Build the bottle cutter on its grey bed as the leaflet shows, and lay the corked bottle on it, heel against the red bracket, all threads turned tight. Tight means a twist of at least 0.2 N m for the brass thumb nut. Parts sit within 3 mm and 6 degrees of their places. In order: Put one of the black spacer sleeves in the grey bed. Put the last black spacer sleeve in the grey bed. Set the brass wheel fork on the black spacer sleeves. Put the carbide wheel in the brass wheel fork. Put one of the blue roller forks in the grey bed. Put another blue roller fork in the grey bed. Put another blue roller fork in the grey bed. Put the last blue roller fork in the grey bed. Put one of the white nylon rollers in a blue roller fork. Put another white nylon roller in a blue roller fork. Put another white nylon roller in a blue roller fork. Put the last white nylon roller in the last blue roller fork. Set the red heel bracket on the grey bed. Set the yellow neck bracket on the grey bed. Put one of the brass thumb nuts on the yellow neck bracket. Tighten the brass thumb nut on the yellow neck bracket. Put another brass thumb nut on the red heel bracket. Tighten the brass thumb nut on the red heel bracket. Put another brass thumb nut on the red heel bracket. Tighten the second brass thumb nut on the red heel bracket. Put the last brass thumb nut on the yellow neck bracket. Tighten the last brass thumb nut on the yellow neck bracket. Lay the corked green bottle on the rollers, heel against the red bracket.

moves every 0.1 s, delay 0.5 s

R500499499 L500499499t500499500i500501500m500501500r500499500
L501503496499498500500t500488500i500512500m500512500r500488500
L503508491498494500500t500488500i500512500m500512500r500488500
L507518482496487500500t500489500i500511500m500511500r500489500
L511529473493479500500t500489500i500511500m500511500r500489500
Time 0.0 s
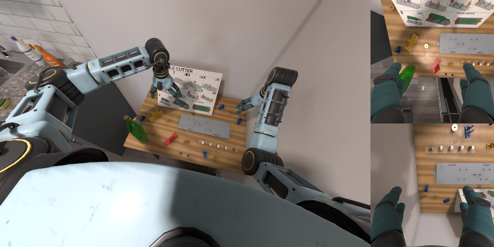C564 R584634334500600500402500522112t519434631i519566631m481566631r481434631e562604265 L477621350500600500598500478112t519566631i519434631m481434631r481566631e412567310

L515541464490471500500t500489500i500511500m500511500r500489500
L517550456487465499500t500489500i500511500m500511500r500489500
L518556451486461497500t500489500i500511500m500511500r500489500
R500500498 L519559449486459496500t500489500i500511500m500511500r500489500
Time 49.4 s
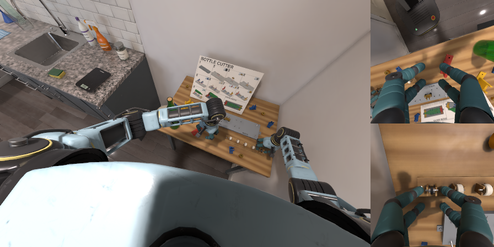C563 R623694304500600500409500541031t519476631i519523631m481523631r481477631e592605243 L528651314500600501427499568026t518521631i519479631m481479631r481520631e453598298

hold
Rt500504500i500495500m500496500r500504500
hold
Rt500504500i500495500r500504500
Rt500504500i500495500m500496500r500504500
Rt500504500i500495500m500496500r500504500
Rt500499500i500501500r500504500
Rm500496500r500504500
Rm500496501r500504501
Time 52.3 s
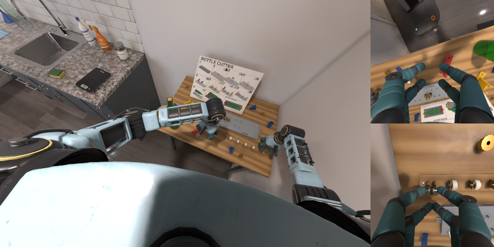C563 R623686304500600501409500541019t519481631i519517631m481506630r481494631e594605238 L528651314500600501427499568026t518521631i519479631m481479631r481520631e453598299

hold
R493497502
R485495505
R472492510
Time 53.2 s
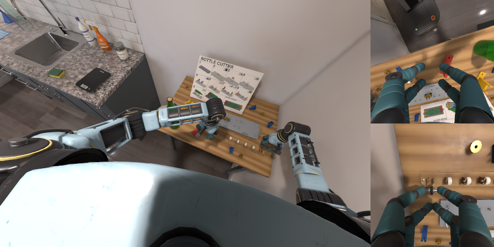C563 R622680305500600500409500541019t519481631i519517631m481506630r481494631e594605236 L528651314500600501427499568026t518521631i519479631m481479631r481520631e452598299

R437481525
R444483522
R457487517
R469491511
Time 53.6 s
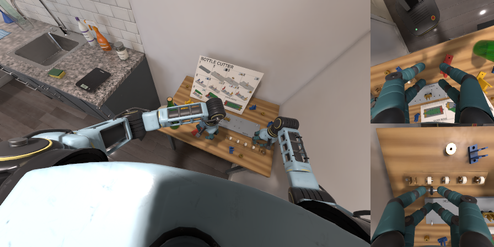C563 R607676311500600500409500541019t519481631i519517631m481506630r481494631e590607237 L528651314500600501427499568026t518521631i519479631m481479631r481520631e452598299

R482495506
hold
hold
hold
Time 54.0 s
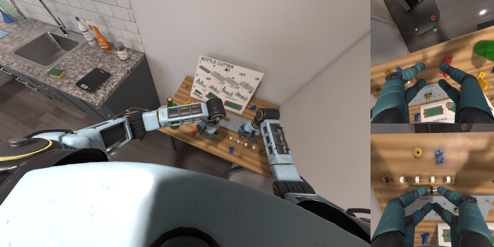C563 R587670319500600500409500541019t519481631i519517631m481506630r481494631e582610243 L528651314500600501427499568026t518521631i519479631m481479631r481520631e453598298

R499499499
hold
B503499503
B510496513
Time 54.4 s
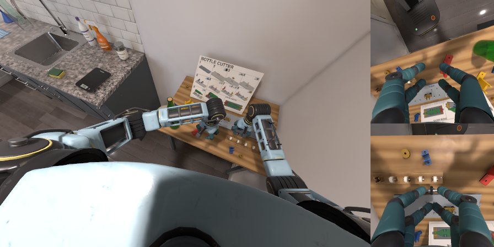C563 R579668323500600500409500541019t519481631i519517631m481506630r481494631e579610246 L528651314500600501427499568026t518521631i519479631m481479631r481520631e453598298

B521492527
B531488541
B540485552
B547483560
B551482564
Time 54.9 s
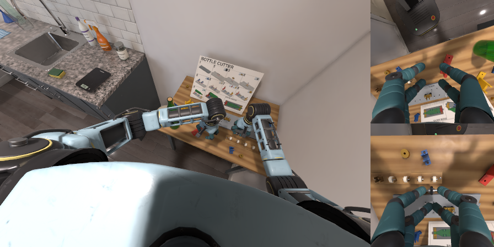C563 R579667323500600500409500541019t519481631i519517631m481506630r481494631e579610246 L528651314500600501427499568026t518521631i519479631m481479631r481520631e453598299

B551482565
L497499498 B549482563
B544484558
B537486549
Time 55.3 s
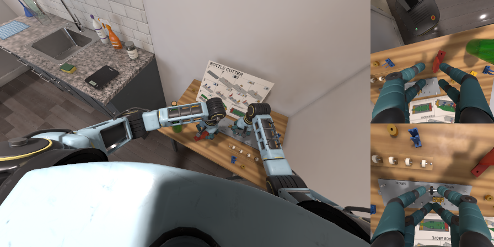C563 R579667324500600500409500541019t519481631i519517631m481506630r481494631e579610247 L528651314500600501427499568026t518521631i519479631m481479631r481520631e453598300

B528489537
B518493523
hold
hold
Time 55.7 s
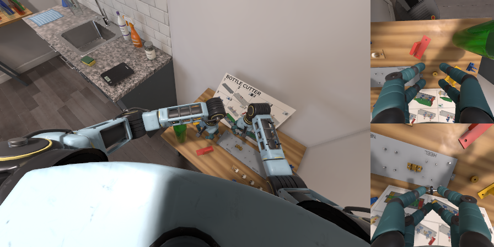C564 R579668322500600500409500541019t519481631i519517631m481506630r481494631e578610245 L527651313499600501427499568026t518521631i519479631m481479631r481520631e452598298

B500500500
R499497497
R502497497500501500500
R505499488500505500500
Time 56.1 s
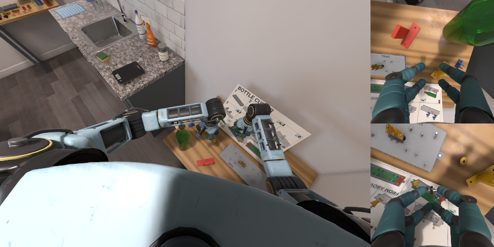C564 R579668321500600500409500541019t519481631i519517631m481506630r481494631e578610243 L527651312499600500427499568026t518521631i519479631m481479631r481520631e452598297

R508502474500508500500
R512510455500513500500
R516519441500517500500
R519527432500520500500
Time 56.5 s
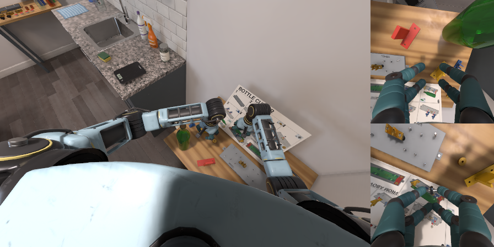C563 R579667323500600501409500541019t519481631i519517631m481506630r481494631e580610246 L528651314500600501427499568026t518521631i519479631m481479631r481520631e453598299

R520532431499521500500
R519531438499519500500
R515528450499515499500e492497460
R510522466499510499500
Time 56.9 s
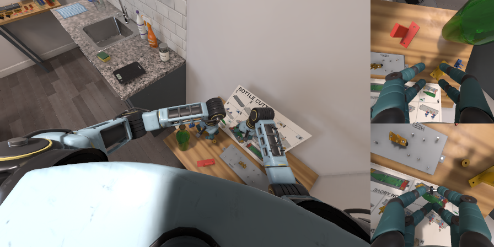C564 R581668315500600500412499548019t519481631i519517631m481506630r481494631e580612237 L528651313500600501427499568026t518521631i519479631m481479631r481520631e453598298

R505515479
R501508490500503500500
hold
R499501498
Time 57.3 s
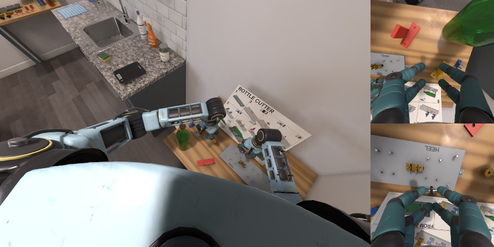C563 R588678295499600501425499566019t519481631i519517631m481506630r481494631e580612219 L528651314500600501427499568026t518521631i519479631m481479631r481520631e453598299

hold
hold
hold
hold
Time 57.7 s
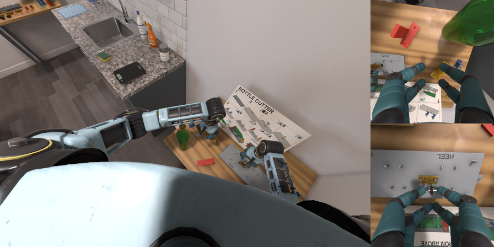C563 R591684286500600500431500573019t519481631i519517631m481506630r481494631e578612212 L528651314500600501427499568026t518521631i519479631m481479631r481520631e453598299

R498499493500502499500i500491497
R497499488499503499500
R497499488499503499500
hold
R498500496500501500500
hold
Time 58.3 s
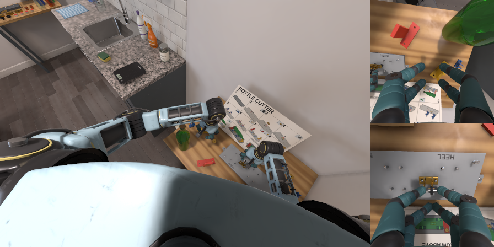C563 R591684285499600500432499573019t519481631i519517631m481506630r481494631e578612212 L528651314500600501427499568026t518521631i519479631m481479631r481520631e453598299

hold
hold
hold
hold
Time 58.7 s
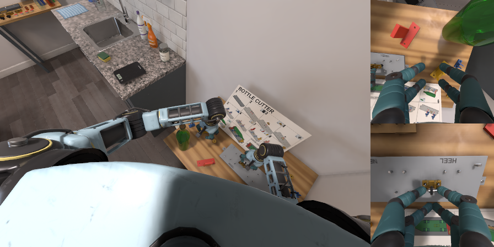C563 R590684282500600500434501575019t519481631i519517631m481506630r481494631e577611209 L528651314500600501427499568026t518521631i519479631m481479631r481520631e453598299

R499500500
R499503500
R499505500
R499506499
R499506499
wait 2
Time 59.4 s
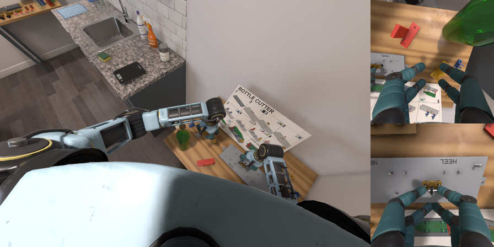C563 R590684282500600500434500575019t519481631i519517631m481506630r481494631e577611209 L528651314500600501427499568026t518521631i519479631m481479631r481520631e453598299

hold
hold
hold
hold
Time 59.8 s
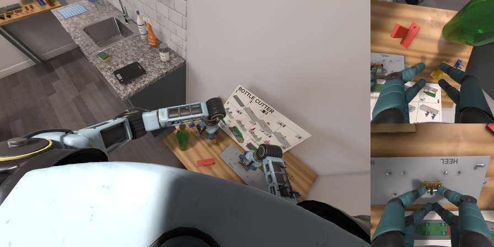C563 R590686282500600500434500575019t519481631i519517631m481506630r481494631e577611209 L528651314500600501427499568026t518521631i519479631m481479631r481520631e453598299

hold
R499501500
R499503500
R499504500
R499504499
R499504499
R499503499
hold
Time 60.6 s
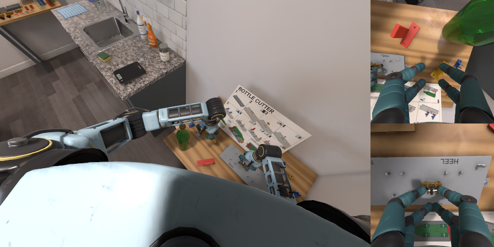C563 R590687282500600500434500575019t519481631i519517631m481506630r481494631e577611210 L528651314500600501427499568026t518521631i519479631m481479631r481520631e453598299

hold
hold
Rt500505498i500494498m500494497r500507497
Rt500502499i500498499m500498499r500502499
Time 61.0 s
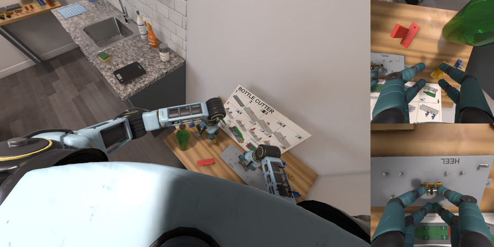C563 R590688282500600500434500575019t519481631i519517631m481506630r481494631e577611210 L528651314500600501427499568026t518521631i519479631m481479631r481520631e453598299

Rt500499500i500501500m500501500r500499500
Rt500496500i500503500m500503500r500497500
Rt500494500i500505500m500505500r500495500
Rt500492500i500507500m500515500r500484500
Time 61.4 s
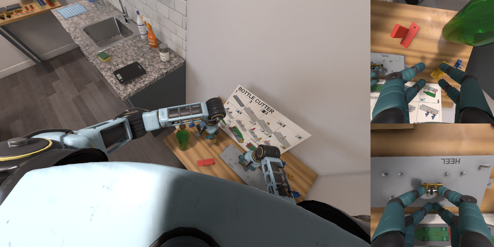C563 R590689282500600500434500575019t519481631i519517631m481506630r481494631e577612210 L528651314500600501427499568026t518521631i519479631m481479631r481520631e453598299

Rt500497500i500503500
Rt500502500
Rt500503501m500505500
R499496499
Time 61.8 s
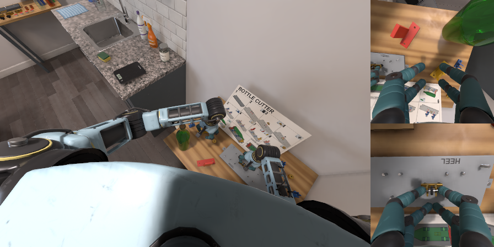C563 R590689282500600500434500575023t519480630i519519631m481508631r481493631e577612210 L528651314500600501427499568026t518521631i519479631m481479631r481520631e453598299

R499492499
R502486499500499500500
R506481497500498500500
R516478494500496500500
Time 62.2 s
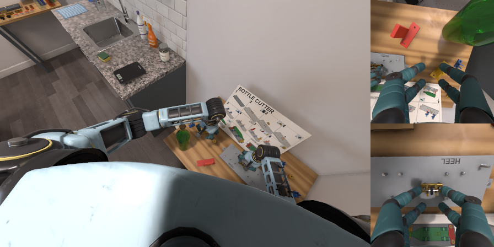C563 R590689282500600500434500575033t519475630i519524631m481521631r481479631e577612210 L528651314500600501427499568026t518521631i519479631m481479631r481520631e453598299

R528477490500493500500
R545480486500489500500
R559483482500485500500e531483490
R569486479500482500500e534481492
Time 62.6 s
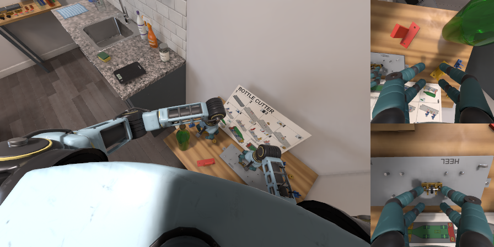C563 R590687282500600500434500575031t519476631i519524631m481523631r481477631e577611210 L528651314500600501427499568026t518521631i519479631m481479631r481520631e453598299

R575488477500481500500
R577488477500481500500
R576489477500481499500
R570490481500483499500
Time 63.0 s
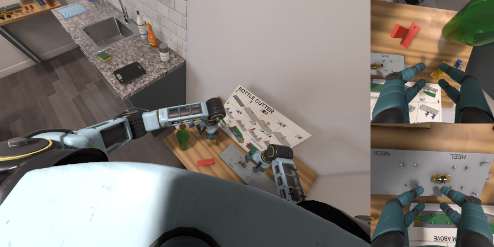C563 R598680280500600500429500571031t519476631i519524631m481523631r481477631e583608206 L528651314500600501427499568026t518521631i519479631m481479631r481520631e453598299

R561494486500485499500
R546500494500488499500
R531507502500491499500
R515513511
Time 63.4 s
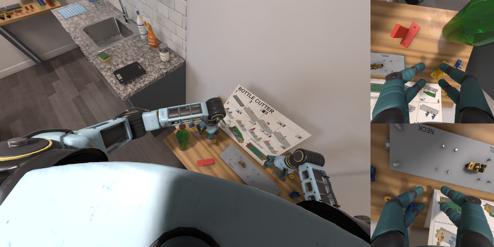C563 R621676273499600500416500554031t519476631i519524631m481523631r481477631e594602204 L528651314500600501427499568026t518521631i519479631m481479631r481520631e453598299

R503517516
R497518518
R495517517
R496513513
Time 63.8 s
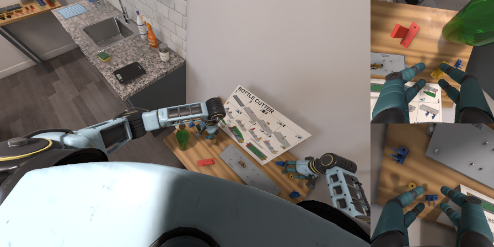C563 R642675268499600500408500539031t519476631i519524631m481523631r481477631e603596207 L528651314500600501427499568026t518521631i519479631m481479631r481520631e452598299

R497509509
hold
hold
R498500500
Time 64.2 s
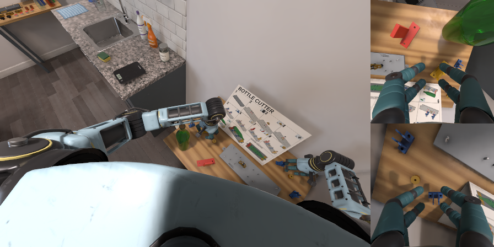C563 R646680272500600500406500534031t519476631i519524631m481523631r481477631e604597214 L527651314500600501427499568026t518521631i519479631m481479631r481520631e452598299

hold
hold
hold
hold
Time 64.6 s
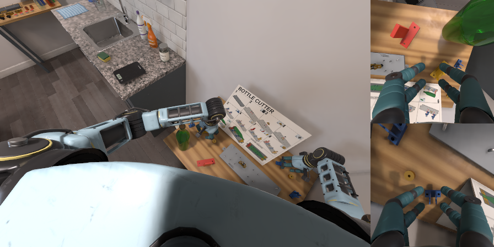C563 R646684276500600500406500535031t519476631i519524631m481523631r481477631e603599219 L527651314500600501427499568026t518521631i519479631m481479631r481520631e452598299

R498503499
R498508498
R497515498
R498519498501501500500
R498519499
R498515499
R498509499
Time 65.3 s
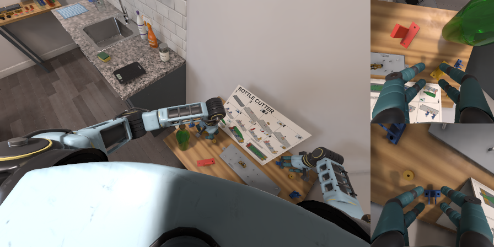C563 R645684276500600500406500535031t519476631i519524631m481523631r481477631e603599219 L528651314500600501427499568026t518521631i519479631m481479631r481520631e452598299

hold
hold
hold
Rt500506500i500495500m500496500r500504500
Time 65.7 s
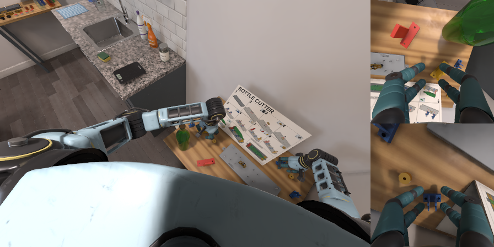C563 R645690276500600500406500535031t519476631i519524631m481523631r481477631e602600222 L528651314500600501427499568026t518521631i519479631m481479631r481520631e452598299

R499499500
Rt500506500i500495500m500496500r500504500
Rt500505500i500495500m500496500r500504500
Ri500495500m500496500r500504500
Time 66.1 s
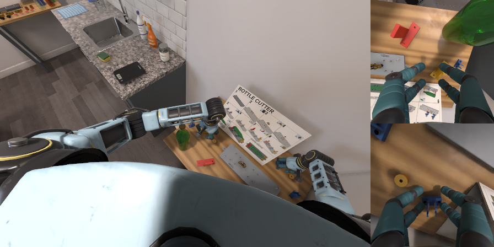C563 R645693276500600500406500535031t519476631i519524631m481523631r481477631e601601224 L528651314500600501427499568026t518521631i519479631m481479631r481520631e452598299

Rm500496500r500504500
Rt500503499i500498499m500498499r500502499
Rt500506498i500493498m500493498r500507498
R499498499t500500499i500499500m500497500r500503500
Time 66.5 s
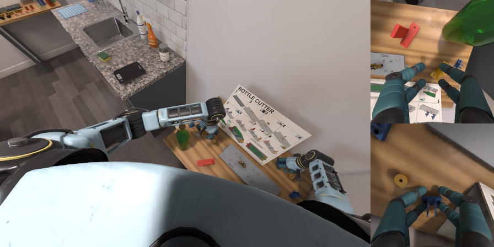C563 R645693276500600500406500535020t519483631i519519631m481519631r481481631e601601224 L528651314500600501427499568026t518521631i519479631m481479631r481520631e452598299

R501496497t500498501
R503494495t500497501m500497500r500503500
R506489492m500496500r500504500
R508484488
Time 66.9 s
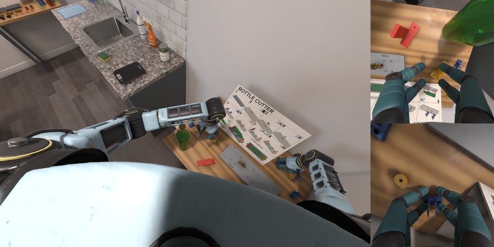C563 R645693276500600500406500535011t519487631i519514631m481517631r481483631e601601224 L528651314500600501427499568026t518521631i519479631m481479631r481520631e452598299

R510480484m500495499r500505499
R508477483500501500500
R498479483500504500500
R484482485500507500500m500494498r500506498e494498473
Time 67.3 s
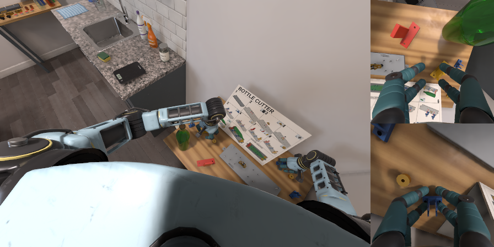C563 R646692275500600501406500535011t519486631i519513631m481516632r481484632e601601223 L528651314500600501427499568026t518521631i519479631m481479631r481520631e452598299

R463488488500512500500e485504469
R445493491500516501500
R430498493500520501500m500494498r500506498
R423500495500521501500r500507497
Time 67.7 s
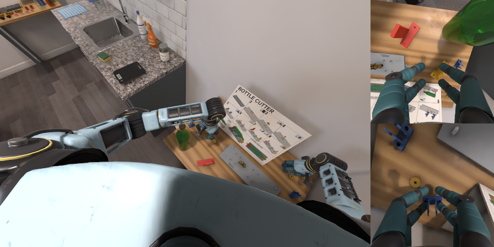C563 R649685271500600501407500536011t519486631i519513631m481516632r481484632e603598218 L527651314500600501427499568026t518521631i519479631m481479631r481520631e452598299

R421502496500522500500m500493497
R424503497500521501500r500507497e460514481
R435505498500518501500m500492497e463513487
R449507499500514501500r500508497
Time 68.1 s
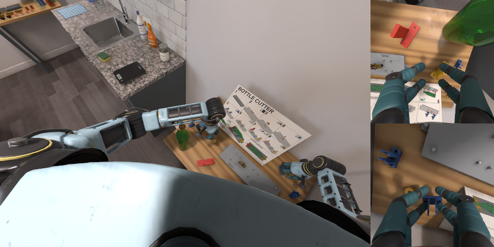C563 R637682267501600500412500548011t519486631i519513631m481516632r481484632e600599208 L527651314499600501427499568026t518521631i519479631m481479631r481520631e452598299

R466507499500509500500
R480507499500505500500m500492497
Rm500491497
Rr500509497
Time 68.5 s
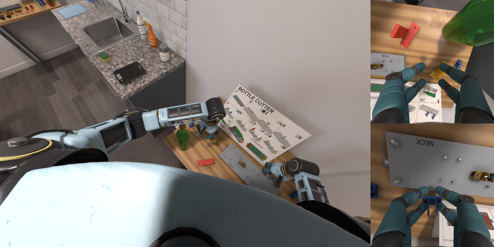C563 R613683266500600500426500567011t519486631i519513631m481516632r481485631e589602199 L528651314500600501427499568026t518521631i519479631m481479631r481520631e453598299

hold
hold
Rm500490496
Rr500510497
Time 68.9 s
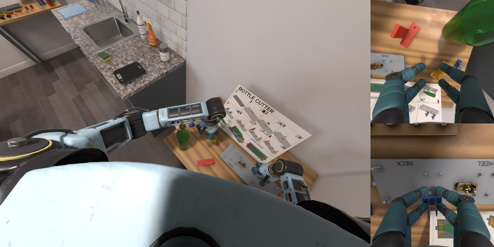C563 R602685266500600500433500575011t519486631i519513631m481515631r481485631e581605197 L528651314500600501427499568026t518521631i519479631m481479631r481520631e453598299

hold
hold
hold
R498500499501501499500m500490496r500511496
R498501498502501499500
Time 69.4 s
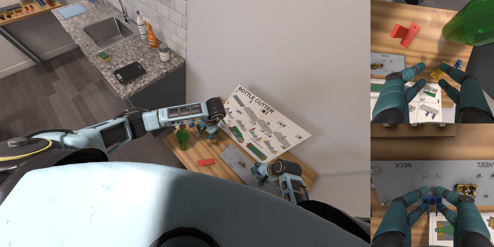C563 R602685266500600500434500575011t519486631i519513631m481515631r481485631e580605197 L528651314500600501427499568026t518521631i519479631m481479631r481520631e453598299

R498502497m500489496
R499504497r500512496
R499505498
R499506499
R499506500r500512495
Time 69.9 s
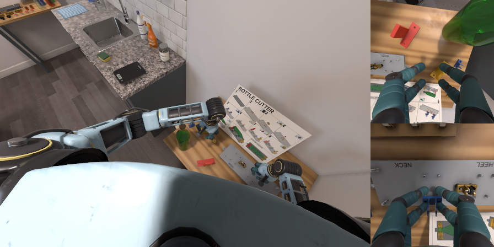C563 R602685266500600500434500575011t519486631i519513631m481515631r481484632e580605196 L528651314500600501427499568026t518521631i519479631m481479631r481520631e453598299

R499506499m500488496r500513495
R499505499
R499504499
R498502500
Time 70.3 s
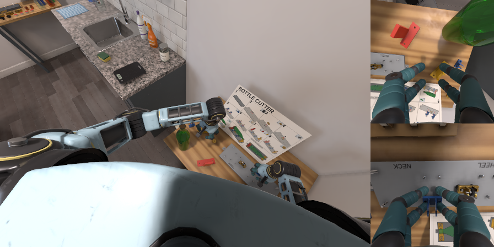C563 R602687265501600502434499575011t519486631i519513631m481515631r481485632e579605196 L528651314500600501427499568026t518521631i519479631m481479631r481520631e453598299

Rr500513495
Rm500487496
hold
Rm500487495r500514494
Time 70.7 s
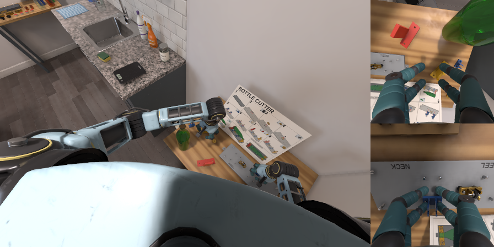C563 R602689265501600502434499575011t519486631i519513631m481515631r481485631e579606197 L528651314500600501427499568026t518521631i519479631m481479631r481520631e453598299

hold
Rm500487495
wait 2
Rt500490500i500510500m500497496r500504496
Rm500498496r500503496
Rm500500496r500502496
Ri500504500m500500498r500500498
Rm500501499r500499499
